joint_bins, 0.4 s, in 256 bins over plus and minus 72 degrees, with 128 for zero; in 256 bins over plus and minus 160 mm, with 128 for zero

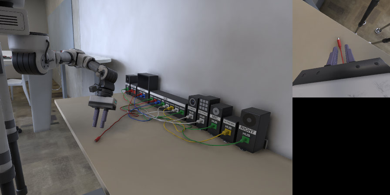R joints -56 91 103 141 -106 -63 56, 451 -151 59, -36 -35 -87, -71 70 1, 23. Torso joints 615. Base. Camera 215 -871 380, 53 81 -25, 84 -54 4

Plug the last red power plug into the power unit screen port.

135 125 137 126 137 135 122 53 127 128 128 128
